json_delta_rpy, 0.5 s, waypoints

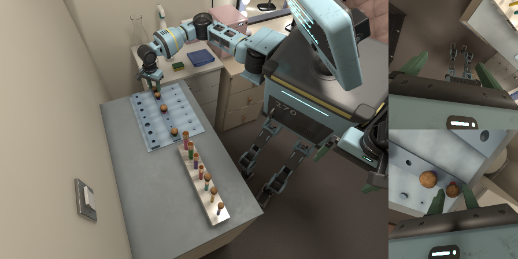R 315 -673 47, -1 0 -100, 33 -94 -1, 41. L 362 180 342, 0 0 -100, 0 -100 0, 110. Base. Camera 758 58 818, -41 -40 -82, -69 73 -1

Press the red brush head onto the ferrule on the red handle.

{"right": {"position": {"x": 0.3, "y": 0.0, "z": -3.2}, "rotation": {"roll": 0.0, "pitch": -0.1, "yaw": 0.0}, "grip": 0.00}, "left": {"position": {"x": 0.1, "y": -0.1, "z": 0.0}}, "base": {"forward": 0.2, "left": 0.0, "turn_left": 0.0}}
